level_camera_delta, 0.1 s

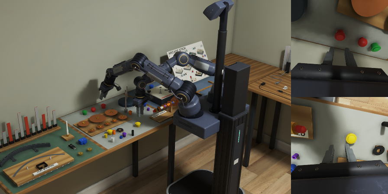R -29 1297 2418, 0 100 0, -53 0 -85, 29. L -294 1285 2644, -34 91 22, -54 0 -84, 29. Base. Camera 1372, 0 44 90, 100 0 0

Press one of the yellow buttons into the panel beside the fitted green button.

R487502469500500501500 L500510499500499500500 B500500500
